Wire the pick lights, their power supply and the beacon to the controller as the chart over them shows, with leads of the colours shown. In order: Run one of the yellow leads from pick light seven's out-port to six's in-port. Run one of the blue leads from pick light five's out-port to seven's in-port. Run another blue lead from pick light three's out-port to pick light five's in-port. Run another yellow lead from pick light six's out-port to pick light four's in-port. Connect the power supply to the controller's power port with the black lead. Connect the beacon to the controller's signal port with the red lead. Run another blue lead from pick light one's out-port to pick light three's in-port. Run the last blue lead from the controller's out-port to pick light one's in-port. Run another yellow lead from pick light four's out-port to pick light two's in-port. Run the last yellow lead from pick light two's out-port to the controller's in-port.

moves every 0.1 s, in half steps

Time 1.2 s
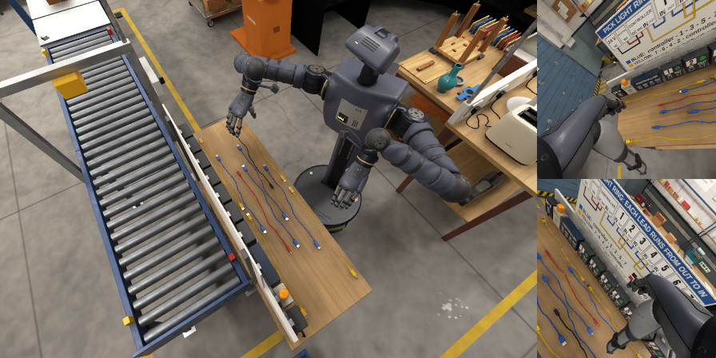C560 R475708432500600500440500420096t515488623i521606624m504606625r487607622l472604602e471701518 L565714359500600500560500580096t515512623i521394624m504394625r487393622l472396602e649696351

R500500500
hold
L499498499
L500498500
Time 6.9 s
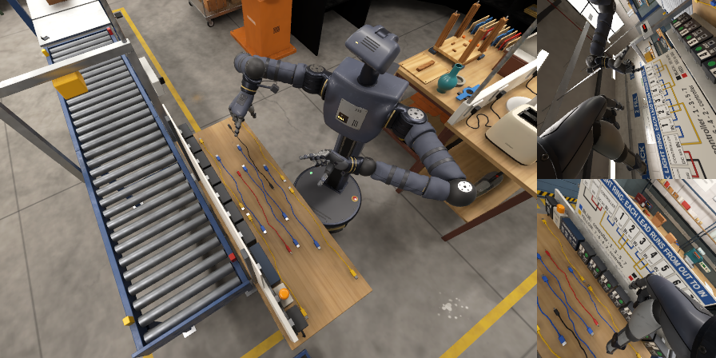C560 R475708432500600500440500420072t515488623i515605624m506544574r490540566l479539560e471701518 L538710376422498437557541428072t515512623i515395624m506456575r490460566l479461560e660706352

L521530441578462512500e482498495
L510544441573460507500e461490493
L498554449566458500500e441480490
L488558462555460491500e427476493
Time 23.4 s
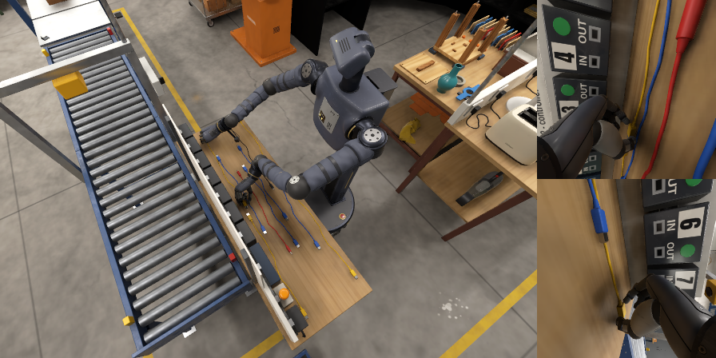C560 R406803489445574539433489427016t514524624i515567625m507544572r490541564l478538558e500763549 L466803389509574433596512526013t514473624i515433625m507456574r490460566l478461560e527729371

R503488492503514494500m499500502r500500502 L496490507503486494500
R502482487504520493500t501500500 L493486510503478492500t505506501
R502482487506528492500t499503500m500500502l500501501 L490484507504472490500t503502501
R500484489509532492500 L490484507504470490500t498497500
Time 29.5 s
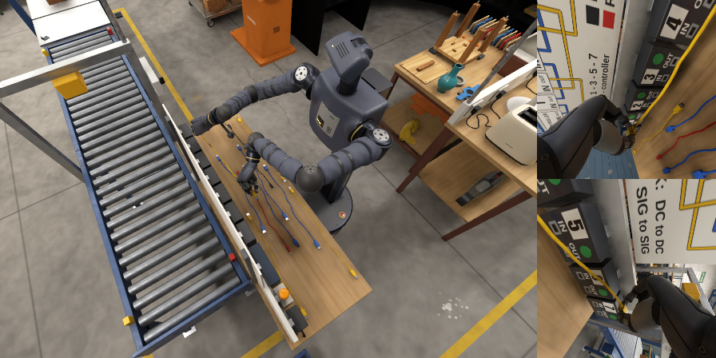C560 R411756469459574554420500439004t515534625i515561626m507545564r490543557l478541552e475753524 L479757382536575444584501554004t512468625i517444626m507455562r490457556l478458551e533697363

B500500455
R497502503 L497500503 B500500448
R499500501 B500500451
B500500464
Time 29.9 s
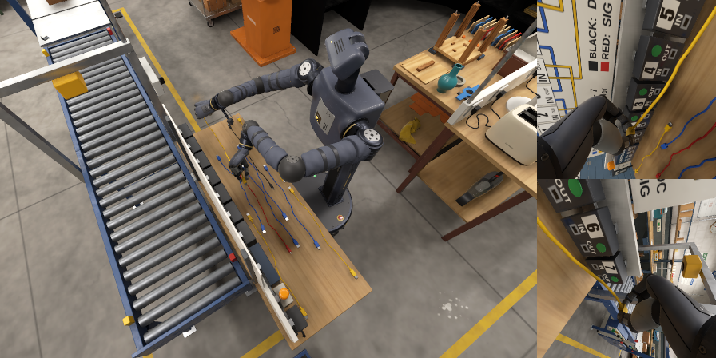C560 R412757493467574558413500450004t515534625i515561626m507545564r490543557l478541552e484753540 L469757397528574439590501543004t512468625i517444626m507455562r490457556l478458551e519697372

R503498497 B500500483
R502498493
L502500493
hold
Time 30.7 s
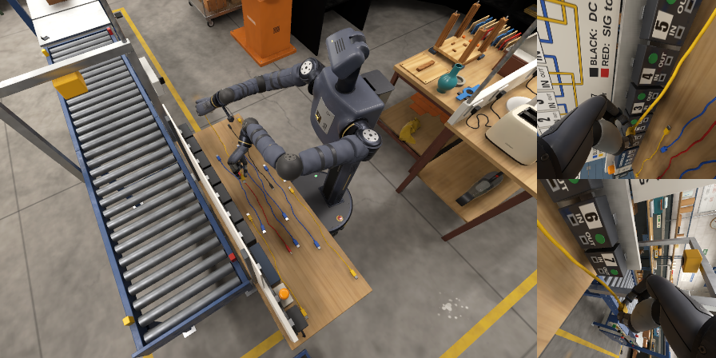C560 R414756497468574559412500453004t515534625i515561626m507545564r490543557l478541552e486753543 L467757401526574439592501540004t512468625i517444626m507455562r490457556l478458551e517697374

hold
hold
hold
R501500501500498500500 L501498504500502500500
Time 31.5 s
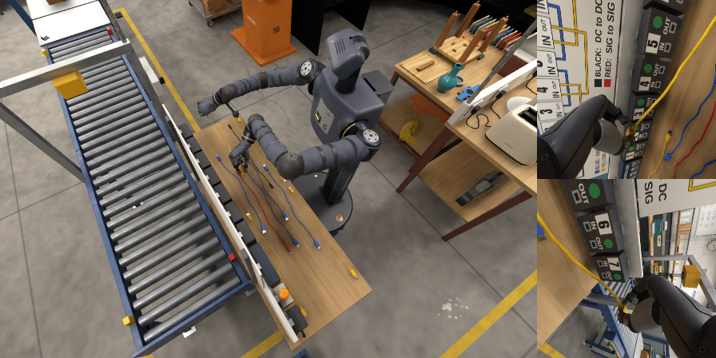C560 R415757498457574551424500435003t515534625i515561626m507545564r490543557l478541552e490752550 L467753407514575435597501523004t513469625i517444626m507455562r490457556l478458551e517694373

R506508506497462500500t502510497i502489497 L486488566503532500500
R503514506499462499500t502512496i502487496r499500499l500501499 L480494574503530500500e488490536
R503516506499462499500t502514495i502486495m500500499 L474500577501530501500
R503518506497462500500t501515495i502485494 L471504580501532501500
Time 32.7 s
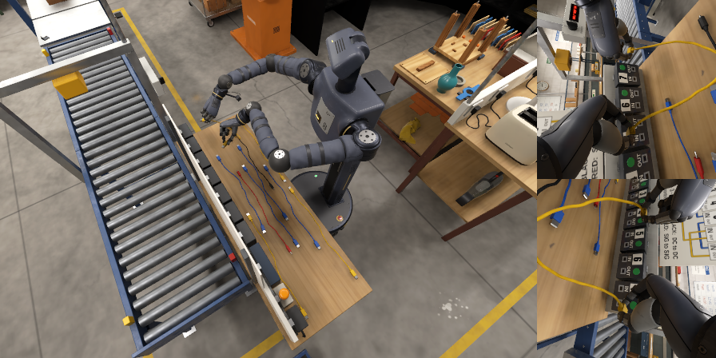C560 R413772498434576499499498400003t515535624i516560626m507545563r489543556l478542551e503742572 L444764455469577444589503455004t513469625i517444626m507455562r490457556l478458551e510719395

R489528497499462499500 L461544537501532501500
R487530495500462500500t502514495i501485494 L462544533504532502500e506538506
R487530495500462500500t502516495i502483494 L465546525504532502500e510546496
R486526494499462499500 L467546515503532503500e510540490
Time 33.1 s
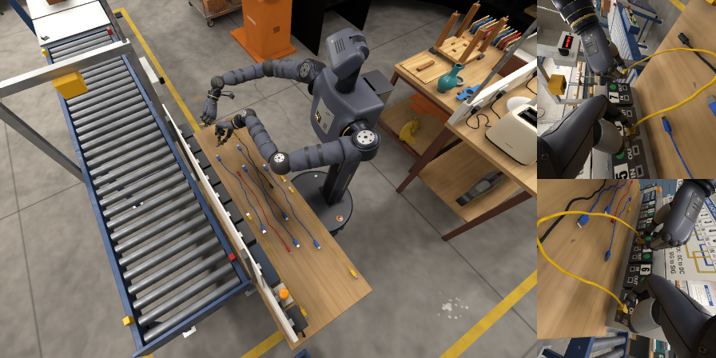C560 R410778496438576480527498404003t515534624i516560626m507545563r489543556l478542551e500746567 L435773462457578454576504435004t513469625i517444626m507455562r490457556l478458551e511728397

R486524494499462499500t502515495i502485495 L469544505503532503500
R483522494500464500500t502513496i502487496 L470540498503532500500
R482520492500468500500t501508497i501491497 L472536491503528500500
R482516490500474500500t501508498i501492498 L472530488501522501500
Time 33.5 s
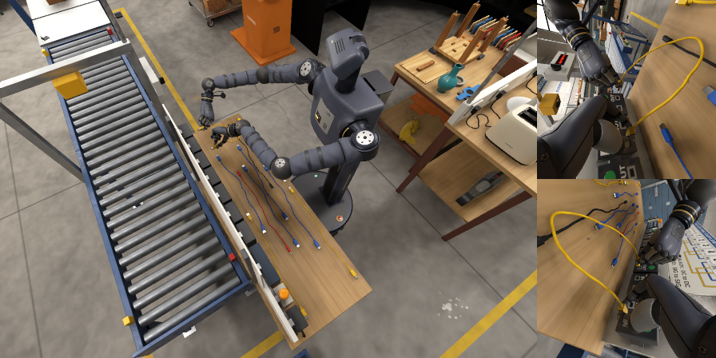C560 R407783494445576465551496414003t515534624i515560626m507545563r489543556l478542551e493749556 L428781463447578466560505420004t513469625i517444626m507455562r490457556l478458551e512732394

R479510487500484500500m500500501 L471522484501512501500
R476506484r500500501l501499501 L471512481
R476502484 L475504485
R480500488 L480500488
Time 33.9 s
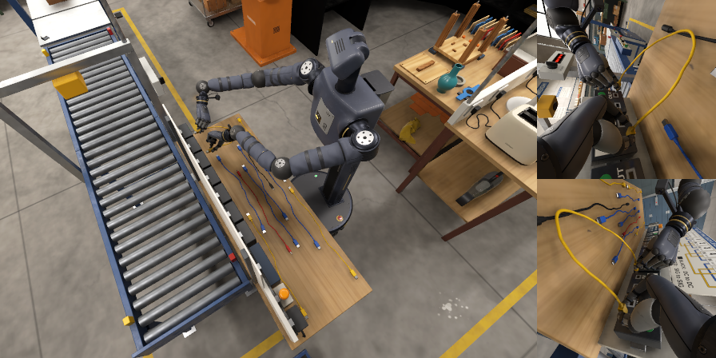C560 R402784491447576462555496417003t515534625i515561626m507545564r490543557l478541552e487749548 L422784459446578468557506418004t513469625i517444626m507455562r490457556l478458551e513733395

R490498496 L490498493
hold
R501500499
hold
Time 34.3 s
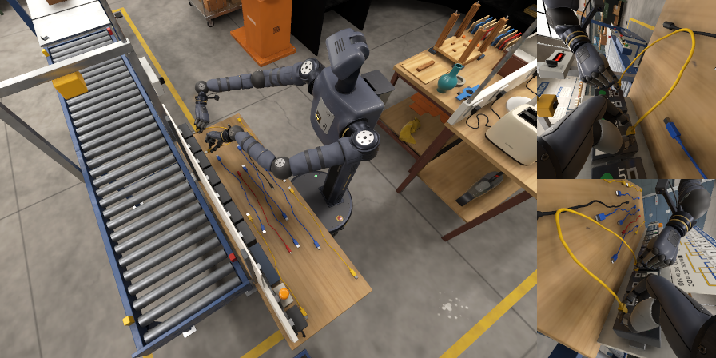C560 R401784490447576462555496416003t515534625i515561626m507545564r490543557l478541552e486748546 L421784459446578468557506418004t513469625i517444626m507455562r490457556l478458551e512733395

hold
R500500500
R497500500 L497502497503500506500
R492500497501500501500 L493502496510500516500
R489500494 L492502491511500517500
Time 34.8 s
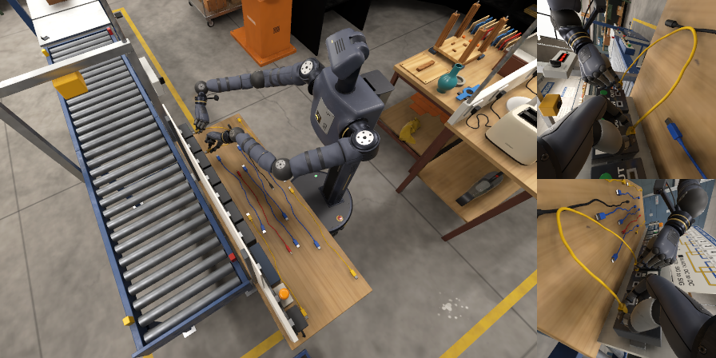C560 R400784490447576462555497416003t515534625i515561626m507545564r490543557l478541552e485748546 L421784459442576470557512419004t513469625i517444626m507455562r490457556l478458551e513735393

R490500493 L490502490505500511500
R492500494 L492500494
R493500496 L493500496
R494498497 L494500497
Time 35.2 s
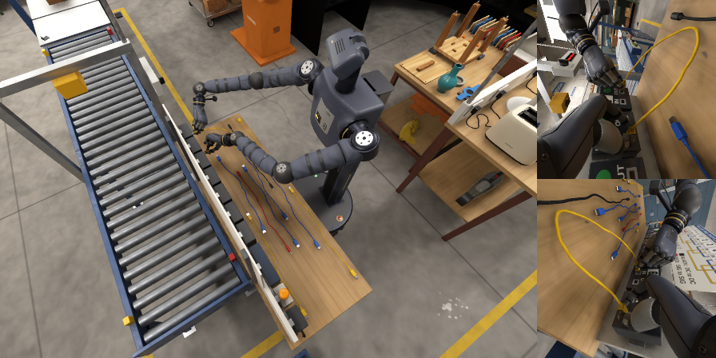C560 R398784489447576463555497416003t515534625i515561626m507545564r490543557l478541552e483747543 L419784457438574472556516419004t513469625i517444626m507455562r490457556l478458551e514737392

hold
L497500497
hold
hold
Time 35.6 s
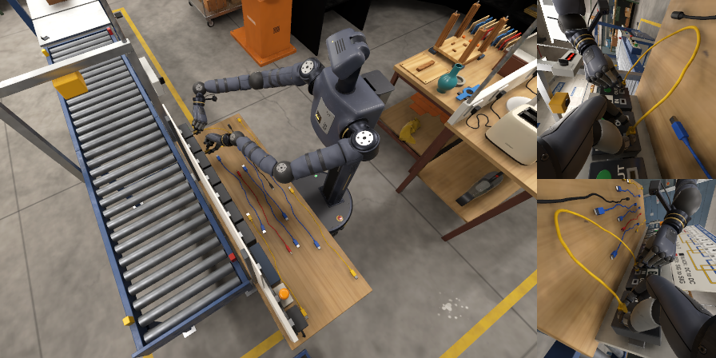C560 R398784489447576463555497416003t516535625i515561626m507545564r490543557l478541552e483747543 L418784457438573472556516419004t513469625i517444626m507455562r490457556l478458551e514737393

Rt500510497i502488496m500500501 Lt503477492i503522490m500500501
R496500498t501516494i503482493 L499500496t505466485i506532482r499500501
R493500496t501517494i503481493m499500500r500500499l500501499 L493500493t506460481i507537478
R490502493t502520493i504480492 L489502491
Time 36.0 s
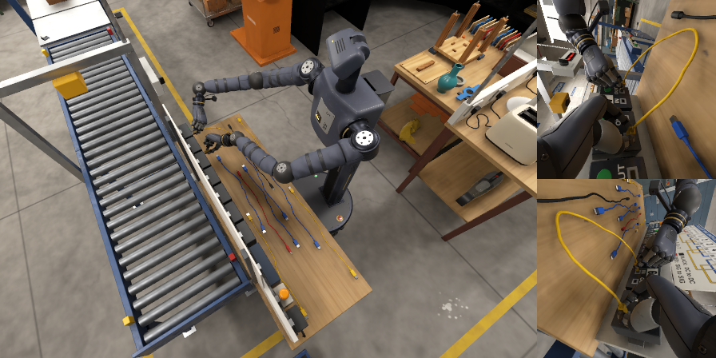C560 R398784489447576463555497416003t516534624i516560626m507545564r490543557l478541552e483747542 L418784457438573472556516419003t512468625i517444626m507455563r490457556l478458551e514737392

R486502491t502523491i504477490m500500499 L485502487r500500499
R482502487t502527489i505473488 L482504481m500500499
R482504484t502530486i502470485m500500499 L479506478
R481506483t501534484i501468483 L477506473
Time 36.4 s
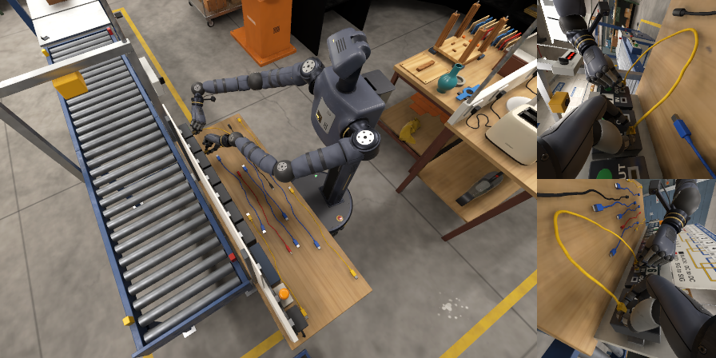C560 R396784488447576463555497416002t517535624i517559626m507545563r490543556l478542551e481746539 L417784456438574473556517419003t513468625i516445626m507455563r490457556l478458551e514736393

R478504482t503537481i506465480 L474508470e496486498
R474506481501500501500 L470510465e496486498
R476506481t503536481 L471510467e497492500
R476506481i507464480 L471510464
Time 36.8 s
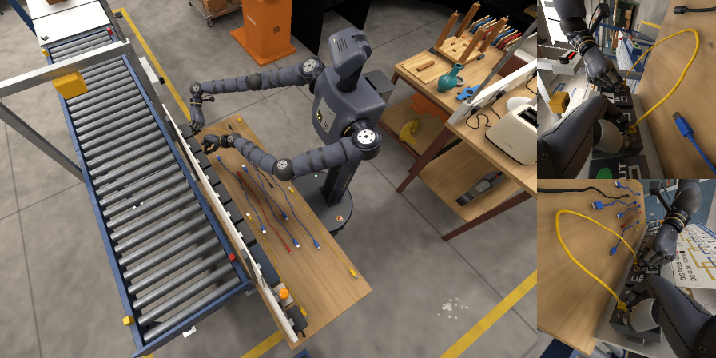C560 R395784487447576463555498417001t517536624i516560626m506545563r490543556l478542551e479744536 L416784455438574473555517418003t514468625i517444626m507455563r490457556l478458551e513735393

R476506481499500501500
L471512464
hold
hold
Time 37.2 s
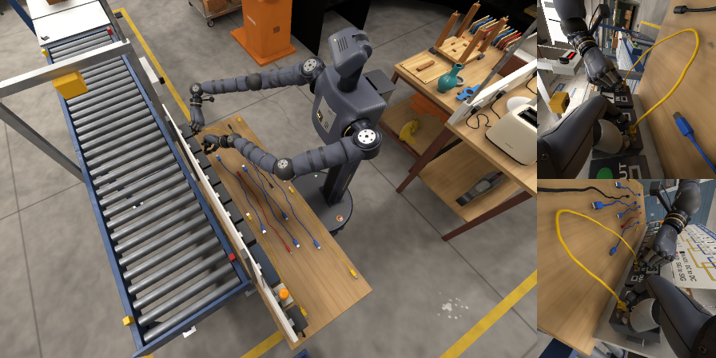C560 R395784487447576463556498417001t518536624i516560626m506545563r490543556l478542551e479744535 L416784455438574474555517418003t514468625i517444626m507455563r490457556l478458551e513735393

R489504491 L485506481500498500500
R499500499 L499502496500500500500
R501500501500500500500 L503502500
R506500503 L504500502
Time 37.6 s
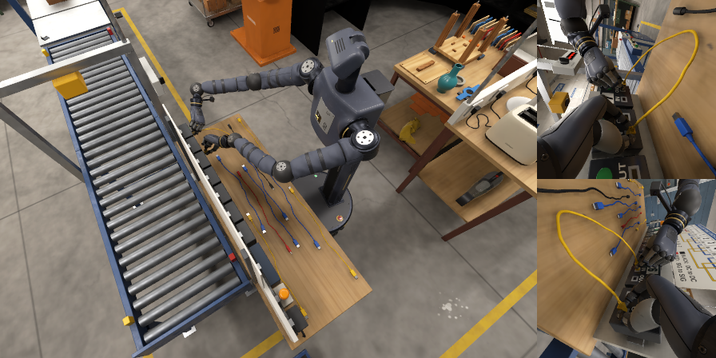C560 R395784487447576463556498417001t517536624i516560625m506545563r490543556l478542551e480746539 L416784455438574474555517418003t513468625i516444626m507455562r490457556l478458551e514735392

L503500500500500500500
R503498503t504533484i507467483r500501499 L503500500
Rt503525489i505474488m500501499l500500499 L503498500t508460480r500499500
Rt502519493i504480492 L503498503
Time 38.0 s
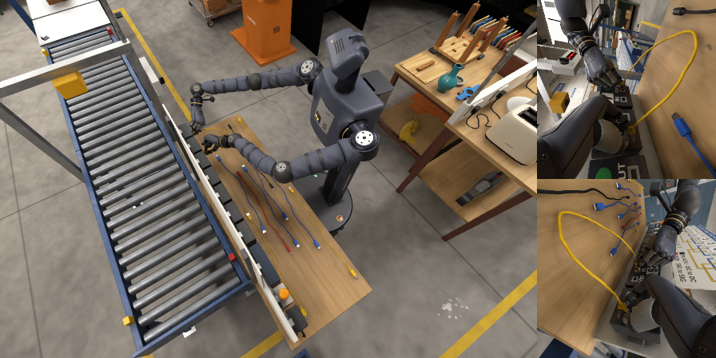C560 R395784487447576462556498417002t516536624i516560626m506545563r490543556l478542551e481746539 L416784455438574474555517418003t512468625i516444626m507455562r490457556l478458551e514735392

Rt501516495i503483494 L503498503t507469487i506529485
Rt500506498i500494498m500499500 L503498503500502500500t502489497i502510496r500501500
Rt500500499i499501500m500499501l500500501 Lt500501500i500499500
Rt500499500i499502500 Lt500502500i500498500
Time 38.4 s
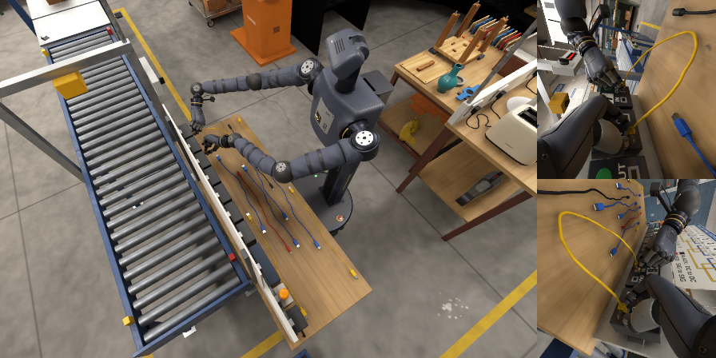C560 R395784488447576462556498417004t516534624i516561626m506545562r490544556l478542550e481746540 L416784455438574474555517418005t512469625i516443626m507455562r490457556l478458551e514735392

R504498502t501497500i500502500 L504498502t500503500i499497500
R501500499t501496500i500503499 L503500500t500503500i499496500
Rt500495500i500504499m500501503r500500503l500500502 L500500497t502504499i499492499m500501505r500502503l501502502
Ri499503499m500499504r500498506l501498505 Lt502501500i499494500m500501504r500502506l500501503
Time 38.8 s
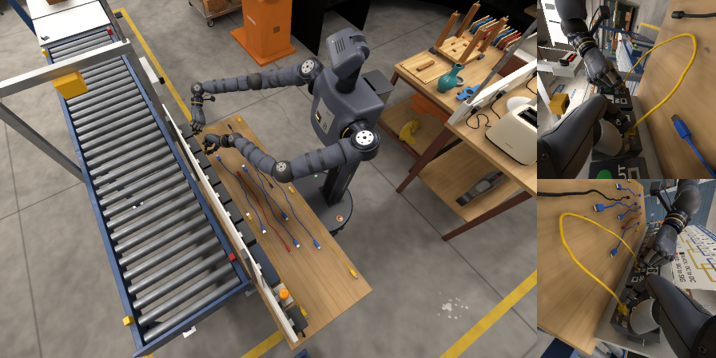C560 R396784488447576462556498417010t516530624i516565625m506545564r490543556l477542552e481746540 L417784456438574474554517418011t512473625i515438626m507456564r490458557l478459552e514735392

Rt499498500i499500500m500499508r500497507l502497504 Lt503499500m500501508r500500505l500502505
Rm500500505r500499504l501498505 Li500499500m500500505r500500503l500500504
R504496502m500501504r500500502l500500503 L503498500r500500502
R513488505i500499500m500500502r500500502l500500503 L514488500t500499500m499500502r500500502l501500502
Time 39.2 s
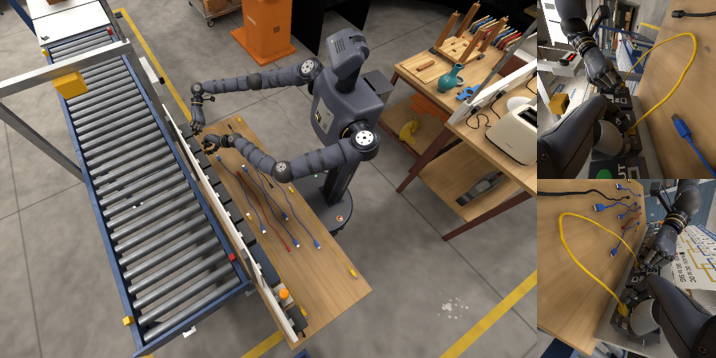C560 R396784488447576462556498417012t516528624i515566625m506544570r490541563l478539558e481746540 L417784456438574474554517418012t515473625i515434626m507456571r490459562l478460557e514735392

R525478509500502500500m500500502r500500502 L528476501500498500500m499500502r500500502
R538470508500508500500m500500502e534504559 L548468493500492500500m500500502r500500502l500500502
R549466505500514500500t499498500i500502500m500500502r500499501 L564466480499486499500t500502500i500499500m500500502r500500502l500500501
R558468500500524500500r500499501 L576470464500478497500m500500502
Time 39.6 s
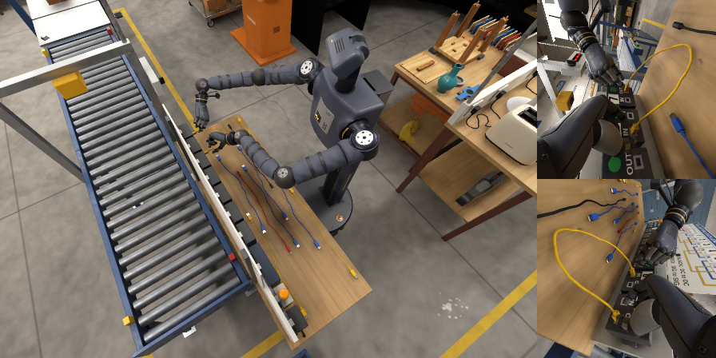C560 R403778490445576466551498414012t515528624i515566625m507544573r490541565l478539559e488747551 L426778454439574471559517421012t515472625i515434625m506457573r490459565l478460559e516735384

R560472493501530501500i500501500m500500501 L580474451499470496500i500499500l501501501
R561478486500532500500r500500501 L579478438499468496500e520502451
R558482483500532500500 L574482430499470496500e521498450
R556488483500530500500 L573488428499470496500e524500450
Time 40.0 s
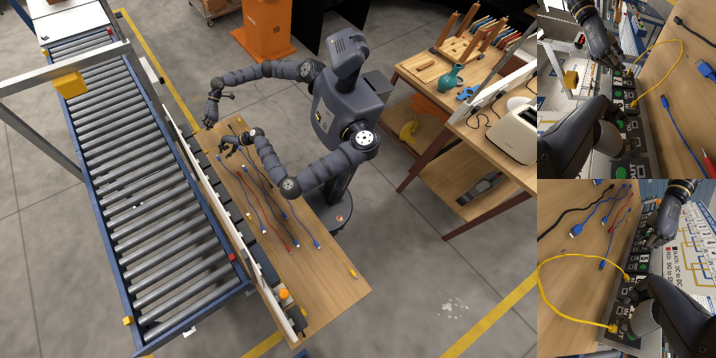C560 R414774489439576479531499405014t515526624i515567625m507544574r490540566l478539559e499745566 L442773443448575460573515433014t515474625i515433625m506457574r490459566l479461560e521736372

R554490482500528500500 L574492427497472494500
R553494480500528500500 L574494427497472494500
R553496480500528500500 L573496425499472496500
R550500480500528500500 L573500425497472497500e534504457
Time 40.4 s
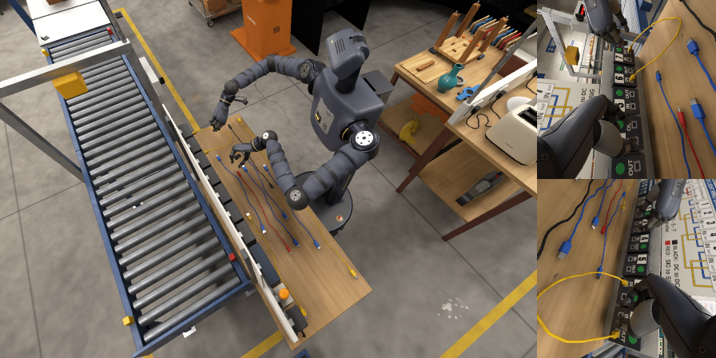C560 R426772485435576493510500401014t515526624i515567625m507544574r490540566l478539559e504742572 L458771427459576450585513449014t515474625i515433626m506457574r490459566l479461560e528738361

R549500479500528500500 L573502423496472496500e535504458
R547502477500528500500 L571504424497472494500e536502457
R546506479500530500500 L571508424499470496500
R544510477500532500500 L570512423499470496500
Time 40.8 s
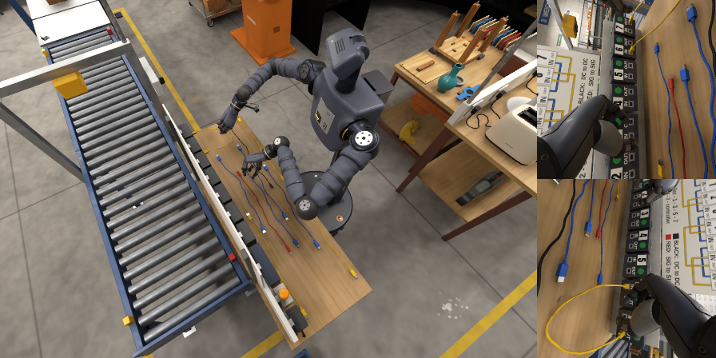C560 R437772481435576507489500401014t515526624i515567625m507544574r490540566l478539559e506748570 L474772410471577442594511467014t515474625i515433626m506457574r490459566l479461560e536739352

R544512477501532501500 L570514423497468494500
R543514478501534501500 L566516424497466494500e542506466
R540518478501536501500 L561520425497466494500
R537522478503538500500 L557524429497464494500
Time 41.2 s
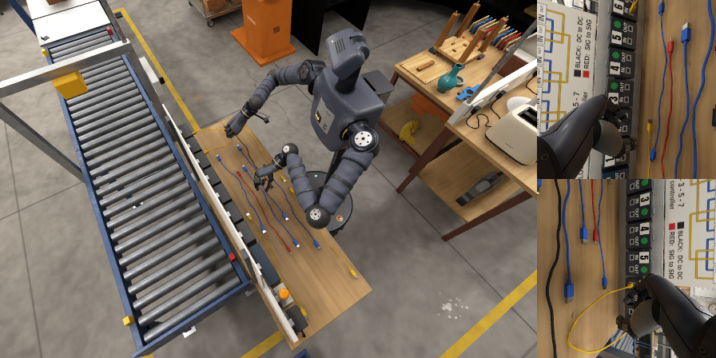C560 R447775476439575525462500408014t515526624i515567625m507544574r490540566l478539559e506761560 L491775392490577436600507493014t515474625i515433626m506457574r490459566l479461560e546740344

R533524480503538500500 L550526436497464494500
R529526481501538501500 L542528446500466494500e519490485
R523530484501536501500 L534532454500466494500e485442487
R519532488503536500500 L526532461497464494500e459414492
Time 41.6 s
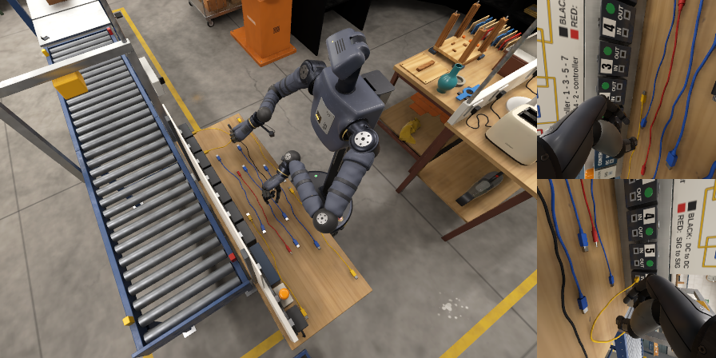C560 R454781473448575541437500422014t515526624i515567625m507544574r490540566l478539559e508773545 L502782379510577436598503519014t515474625i515433626m506457574r490459566l479461560e550737340

R514532489503536500500 L521530467497464494500e455422505
R510532490501538501500 L515530475499464496500e460448513
R506532492501536501500 L512530483499466496500e466474519
R504532493501526499500 L512532489499474496500e476494518
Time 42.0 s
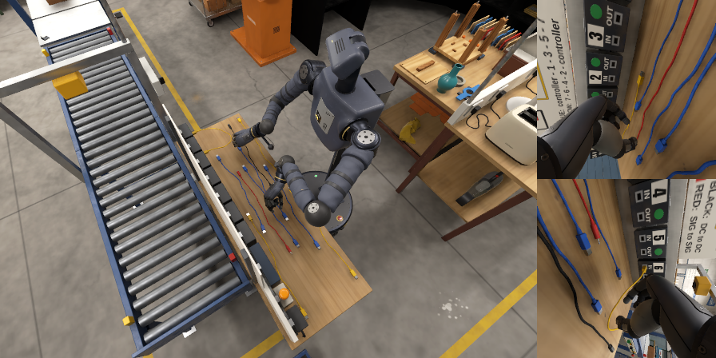C560 R457788472461574555418500442014t515526624i515567625m507544574r490540566l478539559e511780532 L506788374529575440590501544014t515474625i515433626m506457574r490459566l479461560e542725342

R503532497501516499500 L513530496500484497500e488506511
R503526500500508500500 L521524505e491502508
R501516501 L528516512500498500500e488496508
R500510500 L528510512e487492510
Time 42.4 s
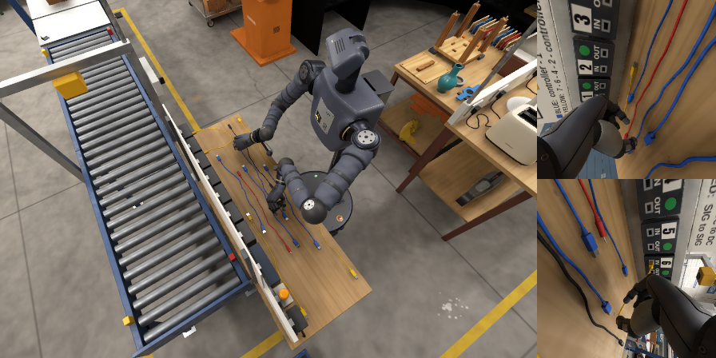C560 R458794471466574558414500449014t515526624i515567625m507544574r490540566l478539559e512781530 L511794374534574442586500551014t515474625i515433626m506457574r490459566l479461560e539725344

R500506500 L524506510e487490510
L514502506
L504502502
R499500501
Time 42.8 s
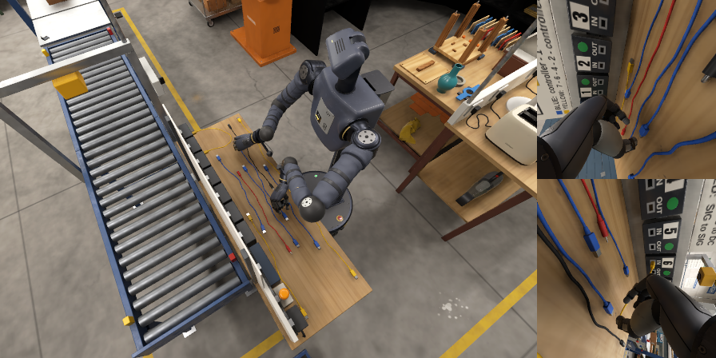C560 R458794471466574558414500449014t515526624i515567625m507544574r490540566l478539559e513782530 L514795375534574442586500551014t515474625i515433626m506457574r490459566l479461560e537724345

hold
R500502500 L500502500
R499516501 L504514496
R497530503 L506528492
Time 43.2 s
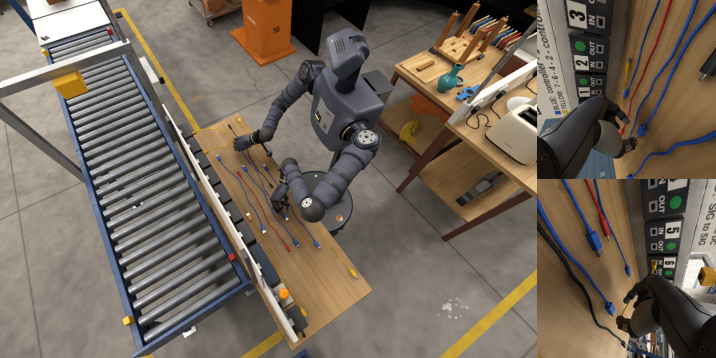C560 R457797472466574558414501449014t515526624i515567625m507544574r490540566l478539559e513782530 L514797375534574442586500551014t515474625i515433626m506457574r490459566l479461560e538725345

R498534504 L506534492
R498532504 L503534494
R499528501 L503528497
R500522500 L501520499
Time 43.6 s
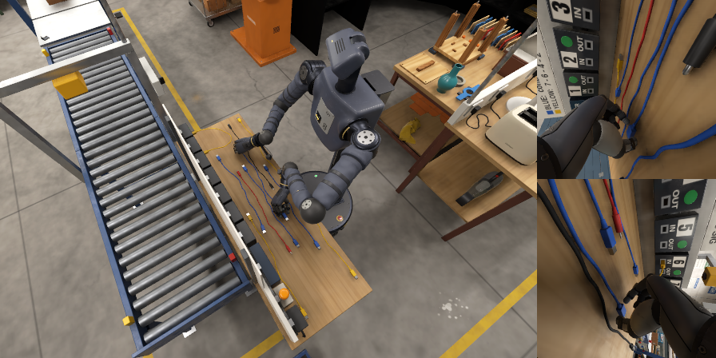C560 R457803472466574558414500449014t515526624i515567625m507544574r490540566l478539559e516782532 L515804374534574442586500551014t515474625i515433626m506457574r490459566l479461560e539728346

R500512500 L500512500
hold
Rt501500500 L500504500501500499500
R500504500t501503500i501496500 Lt501494500i500504500
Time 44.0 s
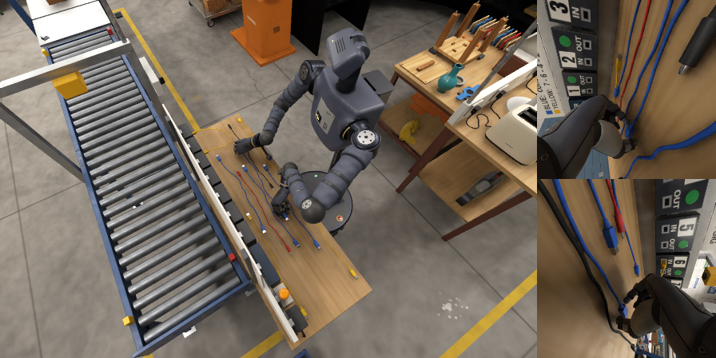C560 R457804472465574558414500449014t514526624i515567625m507544574r490540566l478539559e516782532 L515804374534574442586500551014t514474625i515433625m506457574r490459566l479461560e538729346

Rt501504500i501495500 Li500505500
Ri501494500 Lt502493500i501506500
Rt501504500i501493499 Lt501494500i501507500
Rt500504500i501492499 Lt501494500i501508500
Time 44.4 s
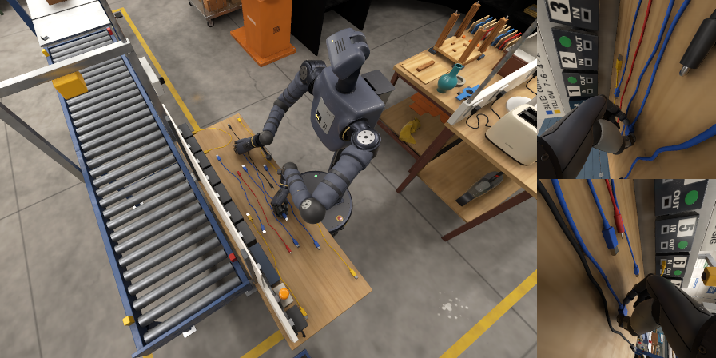C560 R457804472465574557414500449009t515530624i515565626m507544574r490540566l478539559e516782532 L515804374534574442586500551006t514467625i515435627m506457574r490459566l479461560e538729346

Lt501494499i501509499
Rt500504500i501493499 Lt501494500i502511499
Rt500504500i501493499 Lt501497499i502510498
Ri501492499 L504506499t501491497i503515495m500500498r500500499l500500498
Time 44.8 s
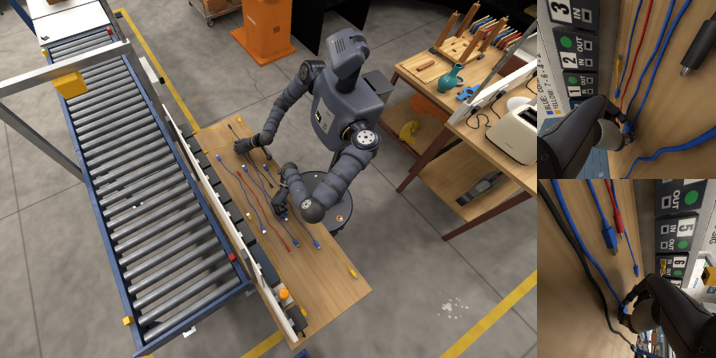C560 R457804472465574557414499449004t515534624i515563626m507544574r490540566l478539559e516782532 L515804374534574442586501551002t515464625i515437627m506457574r490459566l479461560e538729346

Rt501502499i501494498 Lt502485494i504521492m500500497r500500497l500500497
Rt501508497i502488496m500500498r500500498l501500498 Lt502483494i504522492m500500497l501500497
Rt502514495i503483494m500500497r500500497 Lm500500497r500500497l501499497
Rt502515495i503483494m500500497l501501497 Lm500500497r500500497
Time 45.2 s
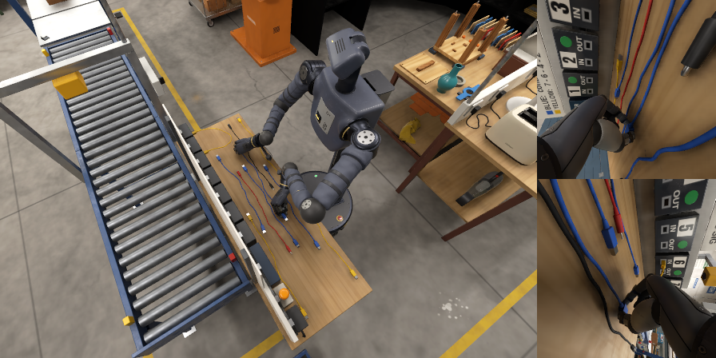C560 R456804472465574557414499449002t515535624i515561626m507544572r490540564l479539558e516782532 L515804374534574442586501551001t515463624i515438627m506456571r490459562l479460556e538729346

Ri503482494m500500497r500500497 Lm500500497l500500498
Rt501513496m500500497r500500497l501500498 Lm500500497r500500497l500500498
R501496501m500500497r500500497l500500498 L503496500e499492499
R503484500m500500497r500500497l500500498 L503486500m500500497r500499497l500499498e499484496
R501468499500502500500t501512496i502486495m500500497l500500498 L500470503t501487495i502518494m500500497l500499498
